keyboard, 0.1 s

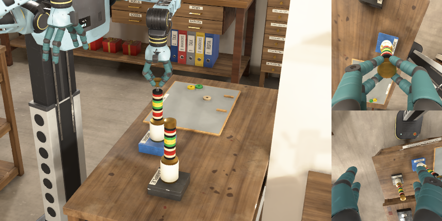R -287 501 1304, 0 100 0, 52 0 86, 112, tips 19 -66 131, 19 66 131, -19 66 131, -19 -66 131. L -23 682 1495, -1 100 0, -100 -1 9, 9, tips 19 12 129, 19 -13 129, -19 -13 130, -19 14 130. Base. Camera 953, 0 47 88, 100 -1 0

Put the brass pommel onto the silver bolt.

L> f2 x9
